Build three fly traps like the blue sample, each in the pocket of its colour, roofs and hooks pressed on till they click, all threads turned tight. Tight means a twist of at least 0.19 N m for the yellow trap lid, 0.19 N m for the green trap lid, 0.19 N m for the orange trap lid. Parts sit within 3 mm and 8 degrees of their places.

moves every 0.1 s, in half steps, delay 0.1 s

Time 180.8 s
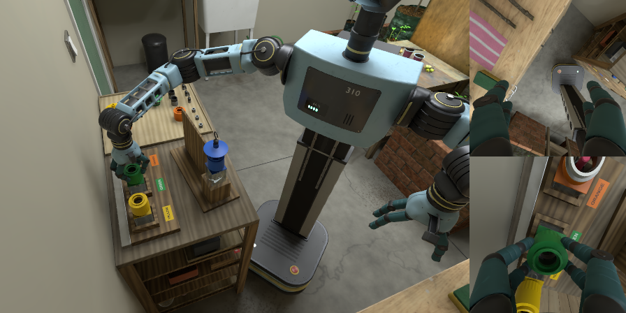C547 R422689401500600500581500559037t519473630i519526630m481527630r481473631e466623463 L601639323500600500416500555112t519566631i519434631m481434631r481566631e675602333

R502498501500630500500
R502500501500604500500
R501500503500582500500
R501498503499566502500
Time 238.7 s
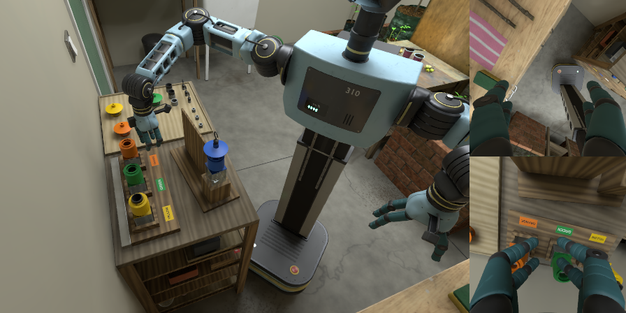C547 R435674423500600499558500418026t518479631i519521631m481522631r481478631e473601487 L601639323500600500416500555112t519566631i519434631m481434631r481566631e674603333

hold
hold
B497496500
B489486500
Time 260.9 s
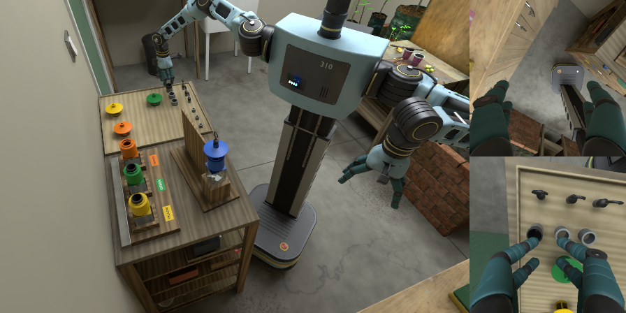C547 R424700560500600499548499412026t518479631i519521631m481521631r481478631e483600538 L592639355500600500416500554112t519566631i519434631m481434631r481566631e665603365

R501520533
R501518518
R501516507
R501512503
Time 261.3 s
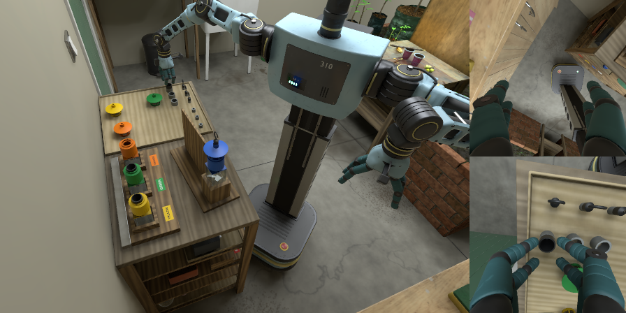C547 R424704565500600499548499412026t518479631i519521631m481521631r481478631e481605537 L591639355500600500416500554112t519566631i519434631m481434631r481566631e665603365

hold
hold
hold
hold
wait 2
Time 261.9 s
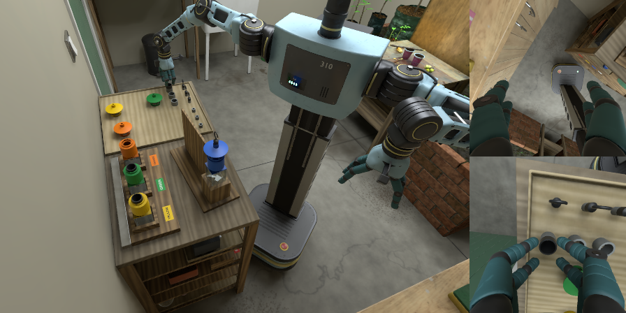C547 R424705565500600500548500412026t518479631i519521631m481521631r481478631e481607537 L591639354500600500416500554112t519566631i519434631m481434631r481566631e665603365

R503500497
hold
hold
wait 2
R502516501
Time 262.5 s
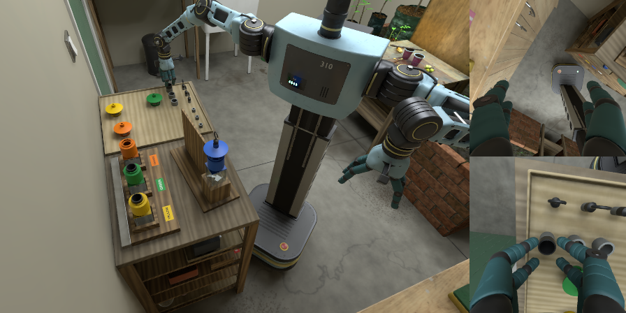C547 R425705565500600500548500412026t518479631i519521631m481521631r481478631e481606537 L591639355500600500416500554112t519566631i519434631m481434631r481566631e665603365

R500530500t500505500i500494500m500495500r500505500
R501532498
R501522498t500505500i500494500m500494500r500505500
Rt500505500i500494500m500494500r500505500
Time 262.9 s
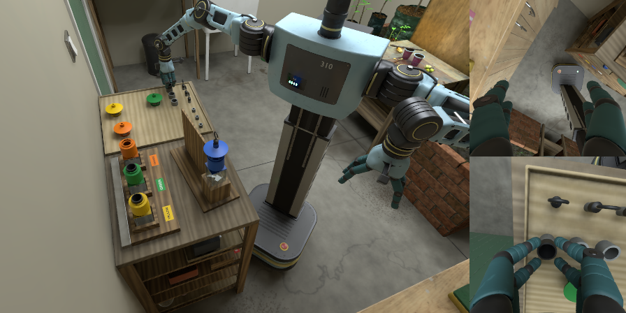C547 R424709565500600500548500412017t518483631i519517632m481517631r481482631e480609536 L591639355500600500416500554112t519566631i519434631m481434631r481566631e665603365

Rt500505500i500494500m500495500r500505500
Rt500505500i500494500m500494500r500505500
Rt500501499i500498499m500498499r500501499
Rt500506497i500490495m500490496r500510496
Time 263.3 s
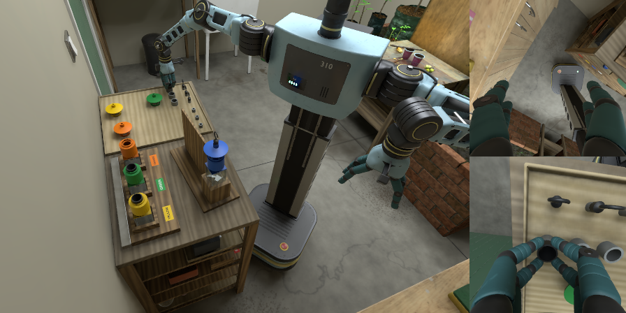C547 R425710565500600500548500412009t518487632i519512632m481513632r481485632e479610536 L592639354500600500416500554112t519566631i519434631m481434631r481566631e665603365

Rt500511495i500482491m500482492r500518492
Rt500514493i500478488m500478488r500523489
Ri500481490m500480489r500519490
Rt499513494m500482490r500519491
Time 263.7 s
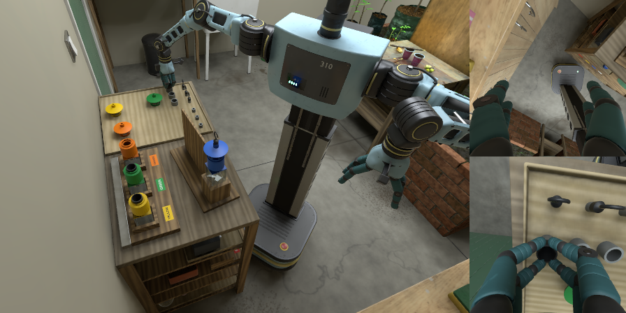C547 R424710565500600500548500412002t519490630i519508630m481508630r481489630e479610536 L591639355500600500416500554112t519566631i519434631m481434631r481566631e665603365

Ri500481490m500482490
Rt499512495
hold
R502496501
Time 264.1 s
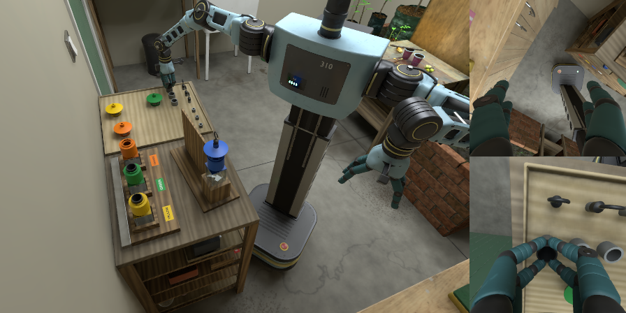C547 R424710565500600500548500412001t519491629i519508630m481508630r481489630e479610536 L591639355500600500416500554112t519566631i519434631m481434631r481566631e665603365

R502478501
R502456496
R498442473
R495438444
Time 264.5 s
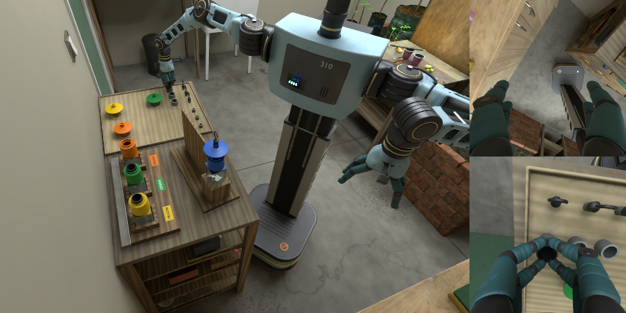C547 R424707565500600500548500412001t519491630i519508630m481508630r481489630e480608536 L591639355500600500416500554112t519566631i519434631m481434631r481566631e665603365

R493440408e511428505
R491442381e511430500
R487448365e505438493
R487452358e498448488
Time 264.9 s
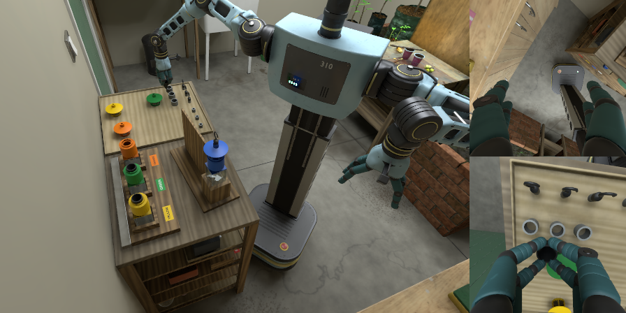C547 R423698551500600500547500412001t519491630i519508630m481508630r481489630e482597537 L592639355500600500416500554112t519566631i519434631m481434631r481566631e665603365

R487456354e492458484
R488458352e488468482
R488460352
R489460353
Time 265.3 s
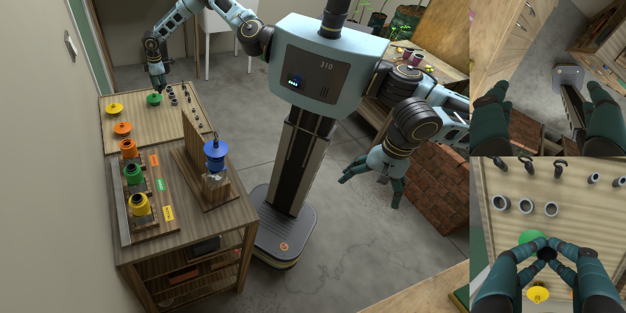C547 R420691529500600501548501412001t519491630i519508630m481508630r481489630e481589535 L591639354500600500416500554112t519566631i519434631m481434631r481566631e665603365

R489460355
R489460355
R489462355
R489462355e465522475
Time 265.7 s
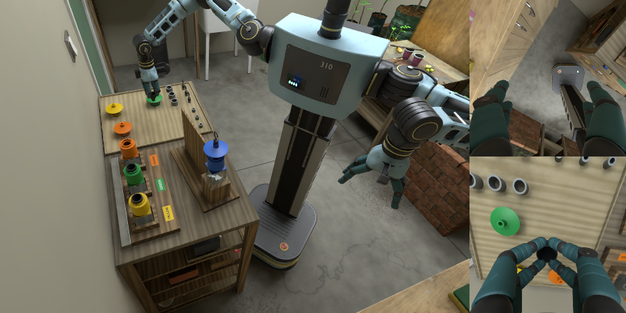C547 R418685506500600500548500412001t519491630i519508630m481508630r481489630e477587531 L591639354500600500416500554112t519566631i519434631m481434631r481566631e665603365

R488462356
R490460357
R488460356
R490460357
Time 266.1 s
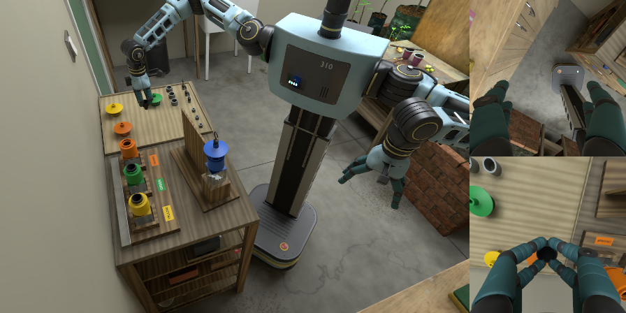C547 R416679483500600500548500412001t519491630i519508630m481508630r481489630e471591527 L591639354500600500416500554112t519566631i519434631m481434631r481566631e665603365

R488462356
R488462356
R489466355
R491468355
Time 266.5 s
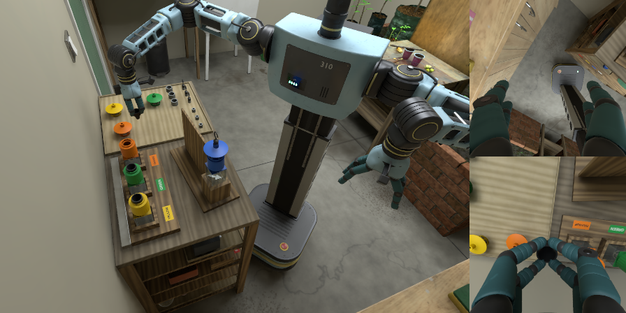C547 R413673461500600500548500412001t519491630i519508630m481508630r481489630e463600519 L591639354500600500416500554112t519566631i519434631m481434631r481566631e665602365

R492476362
R491484375
R494494400
R496504427
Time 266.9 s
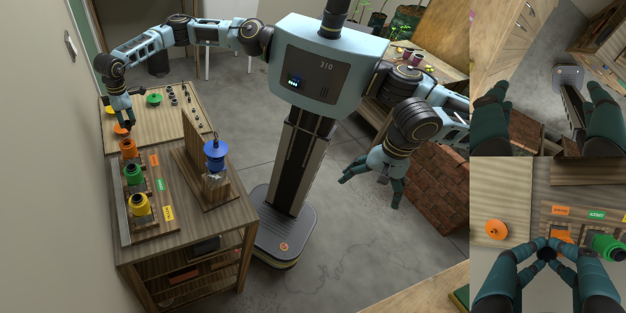C547 R411670440501600500548500412001t519491630i519508630m481508630r481489630e456612504 L591639354500600500416500554112t519566631i519434631m481434631r481566631e665602365

R499512454
R501516472
R501518487
R500518494
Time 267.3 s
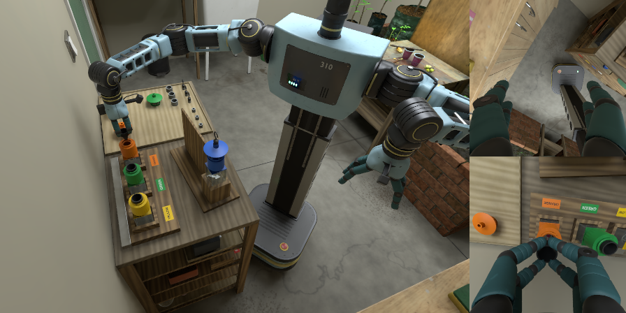C547 R410672432500600500548500412001t519491630i519508630m481508630r481489630e454616495 L592639354500600500416500554112t519566631i519434631m481434631r481566631e665602365

hold
hold
hold
hold
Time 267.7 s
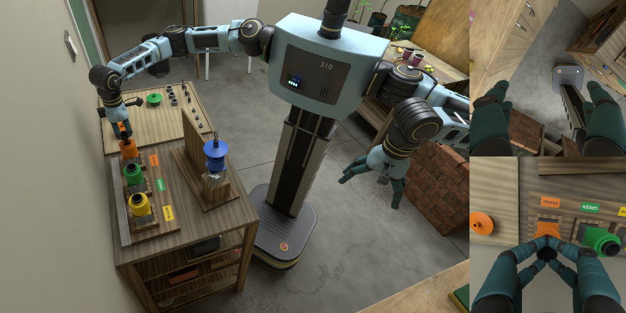C547 R410674431500600500548500412001t519491630i519508630m481508630r481489630e454617494 L592639354500600500416500554112t519566631i519434631m481434631r481566631e665602365

hold
hold
hold
R503498503
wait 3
R504512502
R506526502
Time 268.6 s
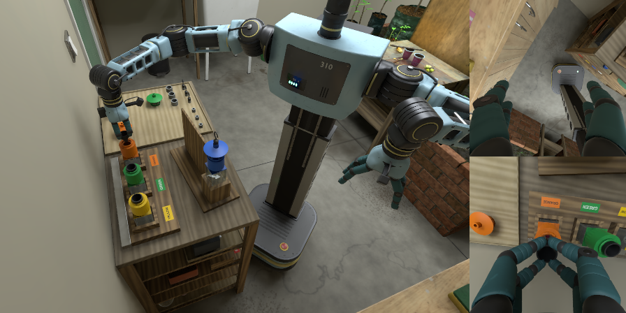C547 R410674431500600500548500412001t519491630i519508630m481508630r481489630e454617494 L592639354500600500416500554112t519566631i519434631m481434631r481566631e665602365

R506534502
R504530502
R502520501
hold
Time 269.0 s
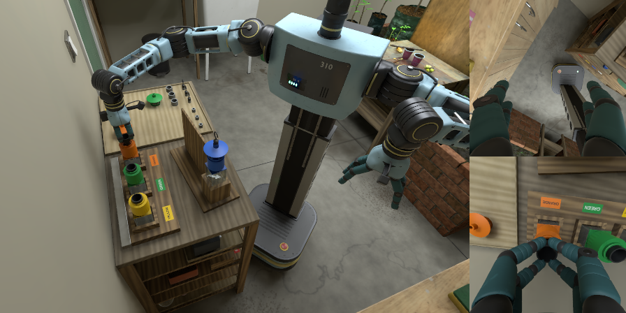C547 R410678431500600500548500412001t519491630i519508630m481508630r481489630e455618494 L592639354500600500416500554112t519566631i519434631m481434631r481566631e665602365

hold
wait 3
R502500501
R503502499
R503506499
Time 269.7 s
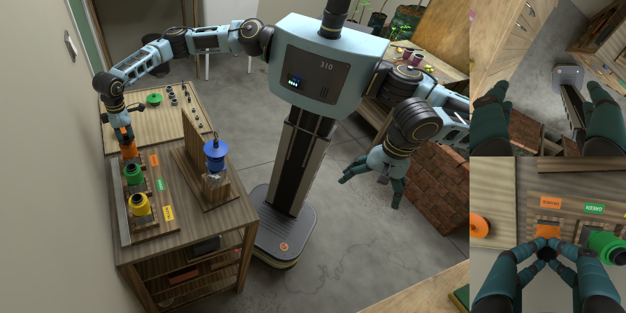C547 R410680431500600500548500412001t519491630i519508630m481508630r481489630e455619494 L592639354500600500416500554112t519566631i519434631m481434631r481566631e665602365

R502510501
R502510501
hold
R502506501
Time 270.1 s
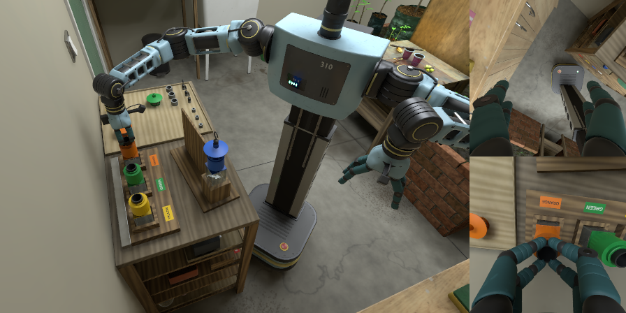C547 R410681431500600500548500412001t519491630i519508630m481508630r481489630e455619494 L592639354500600500416500554112t519566631i519434631m481434631r481566631e665602365

R502510501
R502512501
R502500501
hold
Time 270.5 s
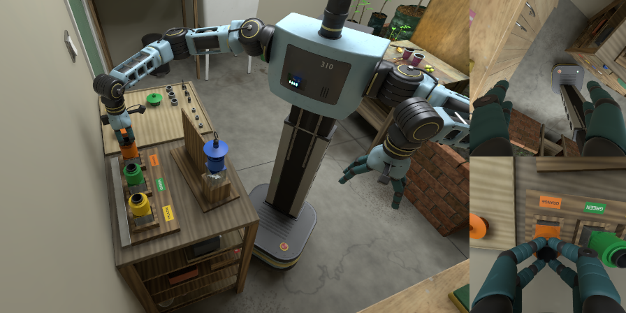C547 R411681431500600500548500412001t519491630i519508629m481508630r481489630e455620494 L592639354500600500416500554112t519566631i519434631m481434631r481566631e665602365

hold
hold
hold
hold
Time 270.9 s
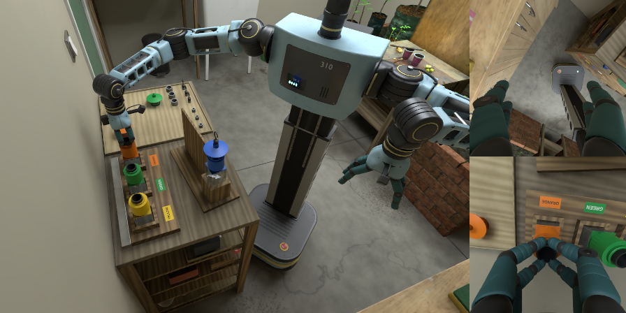C547 R410681431500600500548500412001t519491630i519508629m481508630r481489630e455620494 L592639354500600500416500554112t519566631i519434631m481434631r481566631e665603365

R501500503
R501496503
hold
R501498503
R502502501
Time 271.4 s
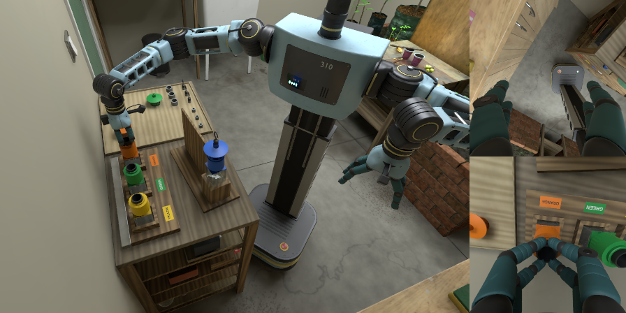C547 R410681431500600500548500412001t519491630i519508630m481508630r481489630e455619494 L592639354500600500416500554112t519566631i519434631m481434631r481566631e665602365

R502506501
R502508501
R502510501
R502510501
